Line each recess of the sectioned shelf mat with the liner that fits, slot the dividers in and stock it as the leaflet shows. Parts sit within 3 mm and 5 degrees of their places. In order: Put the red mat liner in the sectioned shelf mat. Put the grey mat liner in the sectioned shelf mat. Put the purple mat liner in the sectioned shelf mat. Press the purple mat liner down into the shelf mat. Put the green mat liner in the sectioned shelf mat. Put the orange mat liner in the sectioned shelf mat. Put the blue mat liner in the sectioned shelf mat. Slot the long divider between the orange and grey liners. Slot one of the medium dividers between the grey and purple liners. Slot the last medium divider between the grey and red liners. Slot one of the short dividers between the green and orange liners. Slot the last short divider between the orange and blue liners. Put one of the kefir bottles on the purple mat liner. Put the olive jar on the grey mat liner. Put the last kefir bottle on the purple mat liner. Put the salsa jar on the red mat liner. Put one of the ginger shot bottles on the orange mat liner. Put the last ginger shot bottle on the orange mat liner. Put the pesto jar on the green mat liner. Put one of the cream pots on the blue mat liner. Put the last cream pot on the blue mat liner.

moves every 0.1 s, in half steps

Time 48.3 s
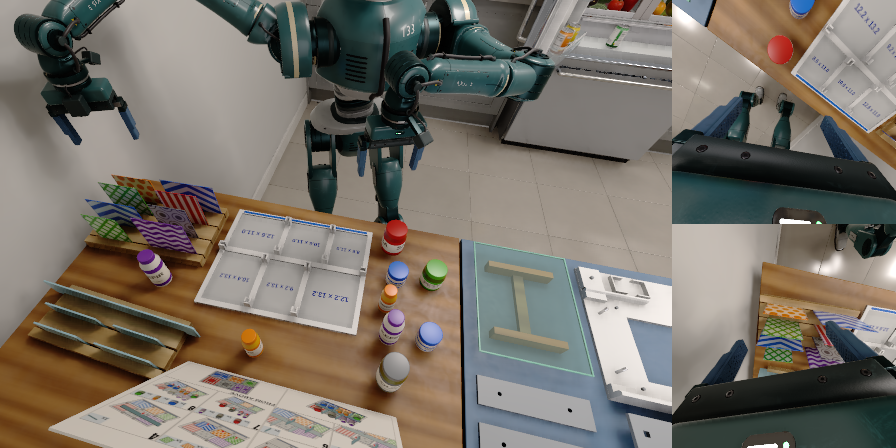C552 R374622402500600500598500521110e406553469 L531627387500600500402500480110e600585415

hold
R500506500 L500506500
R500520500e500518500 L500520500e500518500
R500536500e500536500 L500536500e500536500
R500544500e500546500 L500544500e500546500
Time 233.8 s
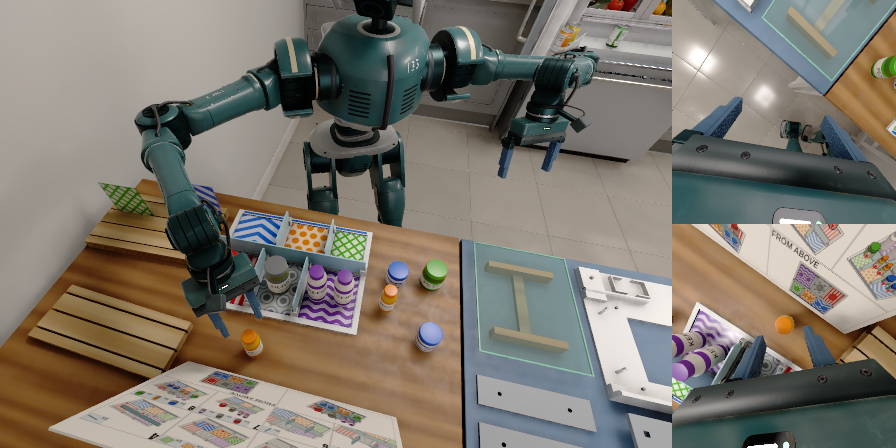C552 R461650307519594472417501444053e416605389 L616635397506596472403500478110e661604465

hold
R500500500
R499502498500500500495
R504520494
R508542488
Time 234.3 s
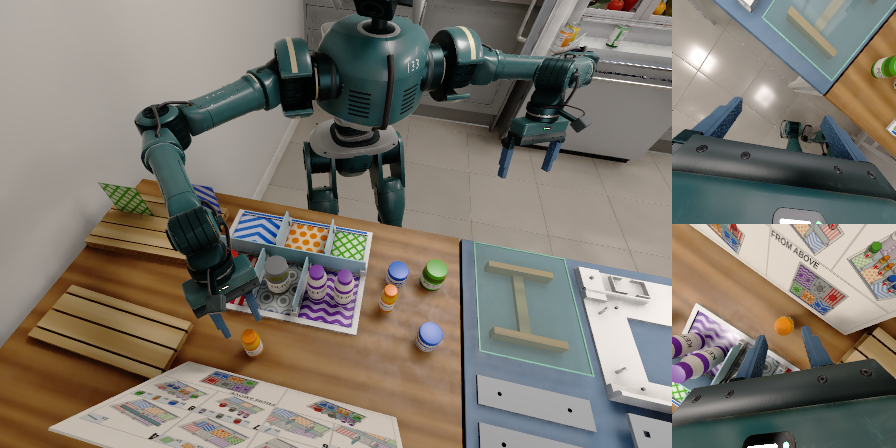C552 R461652306520594471417501444048e416605389 L616635397506596472403500478110e661604465

R511558483
R512562480
R511556483
R508544486
R503524492
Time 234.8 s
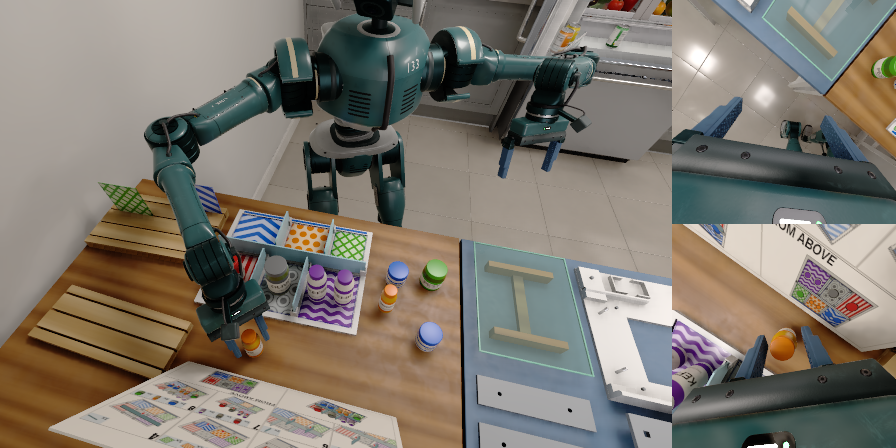C552 R464666302520594472417501444048e420610385 L616635397506596472403500478110e661604465

hold
R500500500
R500500500499500503473
R500500500
R500498500500500500500
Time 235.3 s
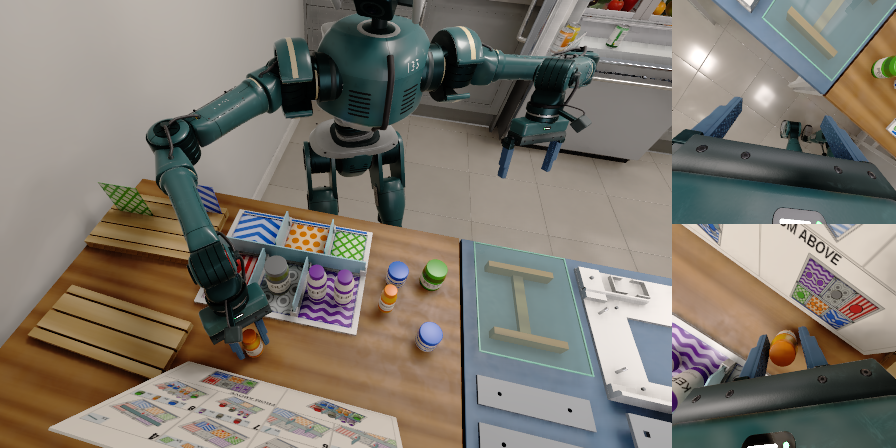C552 R464667302519594471417499444037e421611385 L616635397506596472403500478110e661604465

hold
hold
R500500500
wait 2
R500494500
R500484500
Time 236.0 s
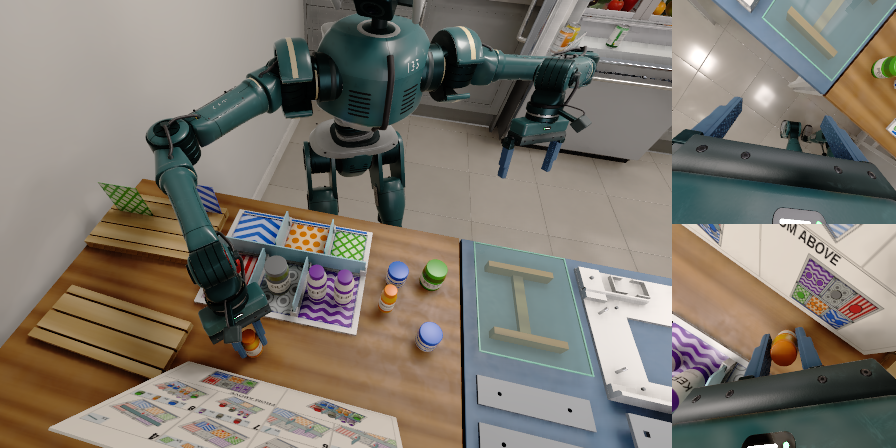C552 R464666302519594471417500444033e421611385 L616635397506596472403500478110e661604465

R500466500500498500500
R501446502500494500500
R501422504500488500500e497470499
R504406509500482500500e498466501
R510410532500474500500e489468511
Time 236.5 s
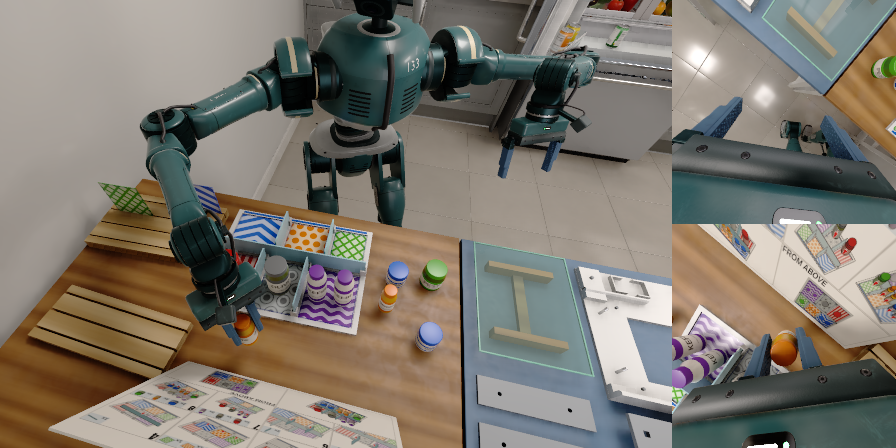C552 R464651303521594473422500438033e420605385 L616635397506596472403500478110e661604465

R518426559500468500500
R524450585500464500500
R526468601502462499500
R529484611502462499500
R530490613502462499500
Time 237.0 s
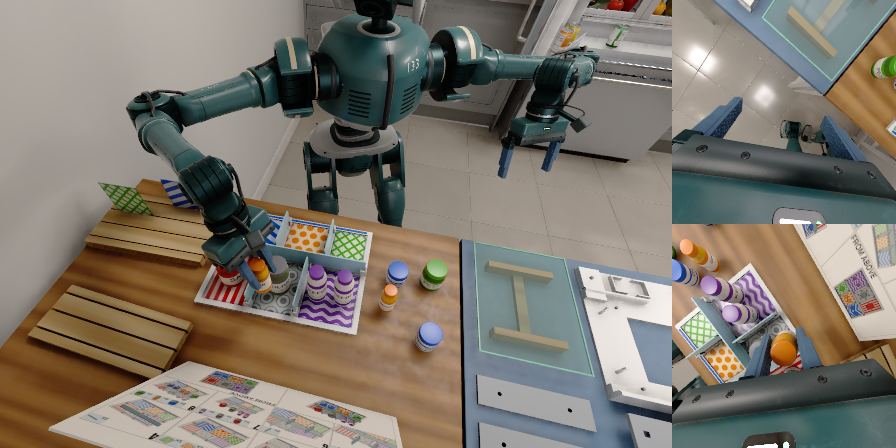C552 R471638328529594481448499415033e411602395 L616635397506596472403500478110e661604465

R531496615502462499500
R529496615502462499500
R529498615502462499500
R530500613502462499500
R529510609502464499500
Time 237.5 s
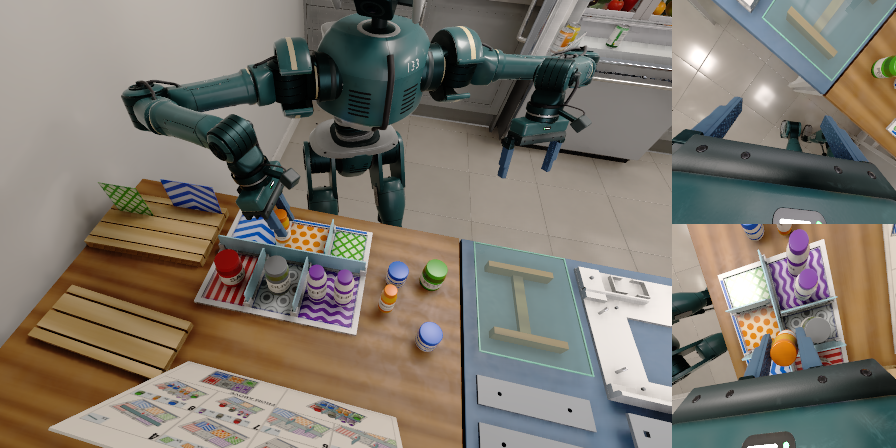C552 R478637354533594491476499403033e404603406 L616635397506596472403500478110e661604465

R526522601500464500500
R521544582502468499500
R516564558502472499500
R508580531502480499500
R502582512500486500500
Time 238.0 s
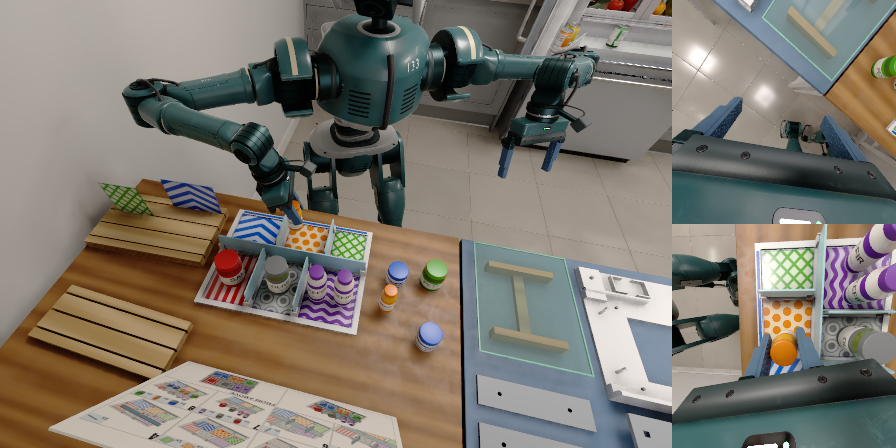C552 R483652373534594501503499400033e401606413 L616635397506596472403500478110e661604465

R500568504500492500500
R501550502500494500500
R500528500
hold
hold
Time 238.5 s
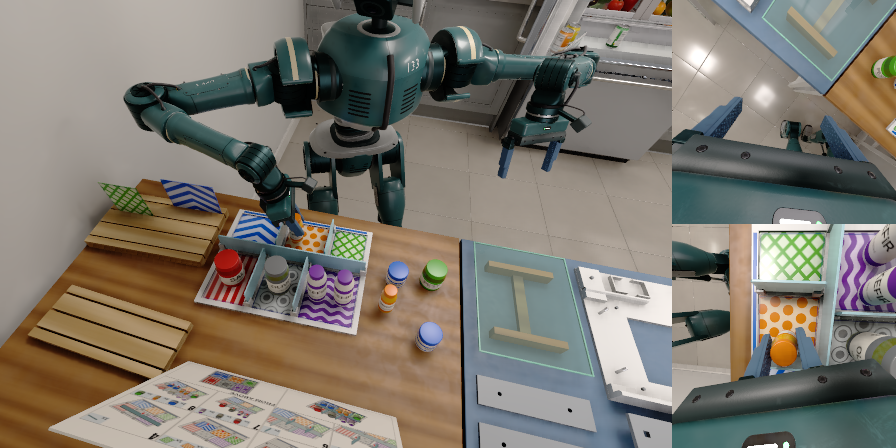C552 R483662373534594502507499400033e401607413 L616635397506596472403500478110e661604465

hold
R498510501
R497520503
R497522503
R499518503
hold
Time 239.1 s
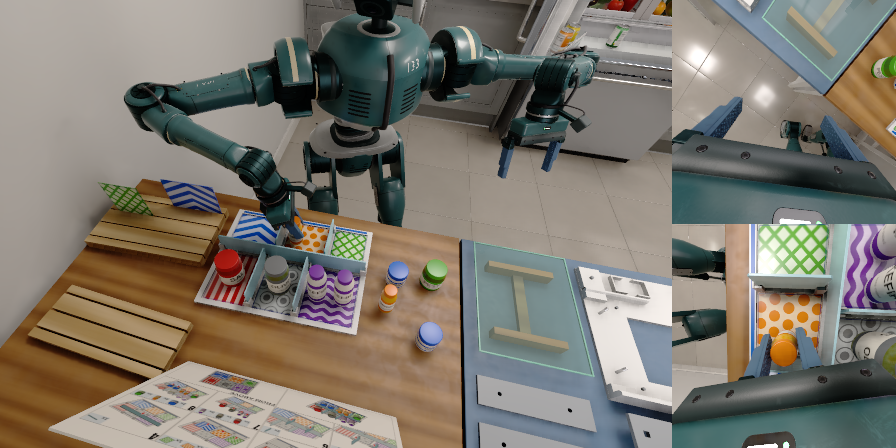C552 R482666373534594502507500400033e400608413 L616635397506596472403500478110e661604465

hold
hold
R500502500500500500514
R500502500500500500510
hold
hold
